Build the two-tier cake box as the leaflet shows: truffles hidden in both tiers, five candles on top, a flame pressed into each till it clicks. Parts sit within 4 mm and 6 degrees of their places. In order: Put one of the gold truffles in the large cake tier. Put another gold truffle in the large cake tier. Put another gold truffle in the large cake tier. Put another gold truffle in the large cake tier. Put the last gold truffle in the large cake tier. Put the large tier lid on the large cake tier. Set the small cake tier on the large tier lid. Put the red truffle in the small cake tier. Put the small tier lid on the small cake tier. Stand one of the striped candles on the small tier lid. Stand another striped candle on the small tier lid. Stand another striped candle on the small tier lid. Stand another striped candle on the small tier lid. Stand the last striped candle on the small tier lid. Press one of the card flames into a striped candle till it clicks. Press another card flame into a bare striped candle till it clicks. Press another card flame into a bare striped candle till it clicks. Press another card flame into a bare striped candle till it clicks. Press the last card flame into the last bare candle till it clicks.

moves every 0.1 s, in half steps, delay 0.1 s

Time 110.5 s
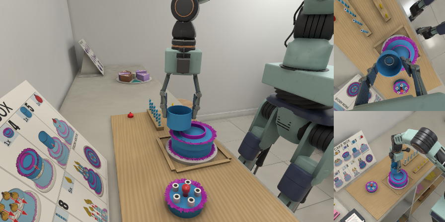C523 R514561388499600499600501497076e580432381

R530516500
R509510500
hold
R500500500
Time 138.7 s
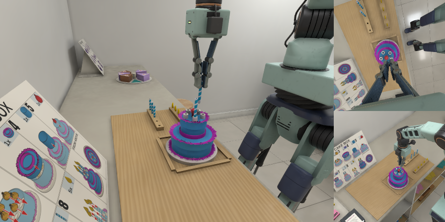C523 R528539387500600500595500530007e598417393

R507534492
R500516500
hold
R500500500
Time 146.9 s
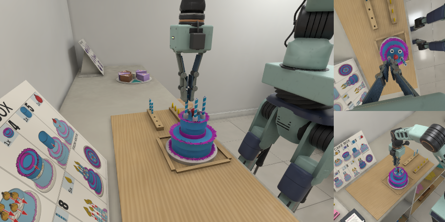C523 R516547385501600500595499531007e587425385

R500508500
hold
R500500500
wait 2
R500500500500500500506
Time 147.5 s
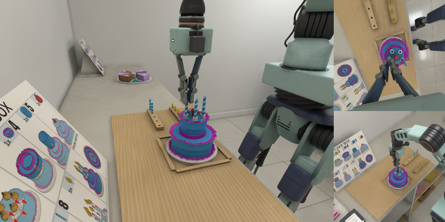C523 R516548385501600500595499531007e586425385

hold
hold
hold
R500484500
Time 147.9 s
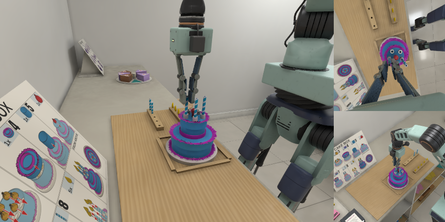C523 R516548385501600500595499531014e586425385

R500456500
R497428504
R494414510
R483436532
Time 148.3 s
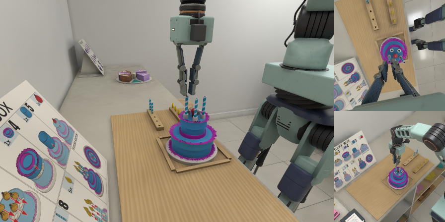C523 R516537386500600499595500531014e591421390

R470486562
R460528583502500499500e454520504
R456542587e445526503
R458542586e439526510
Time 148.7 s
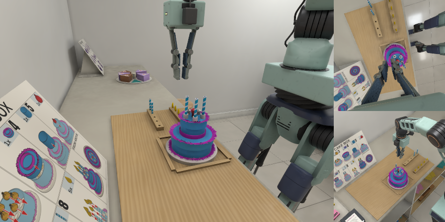C523 R509535400501600500595499531014e583423392

R458542586e439526517
R458544586e439530522
R459542584e440532523
R459542584
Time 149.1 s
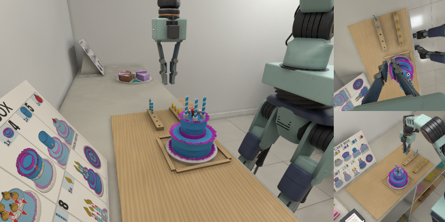C523 R500545418501600500595499531014e570430397

R458542586
R457542585
R459542584
R462550577
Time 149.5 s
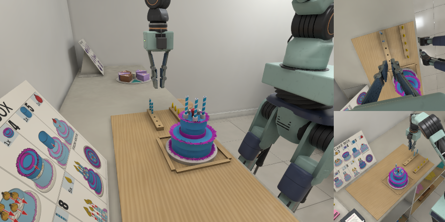C523 R492553435501600500595499531014e559437403

R467564565
R478574544
R491576516
R499568503
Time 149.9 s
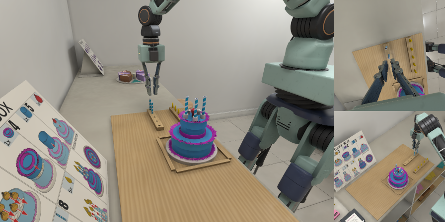C523 R485566449501600500595499531014e548448412

R502552499
R502532499
hold
hold
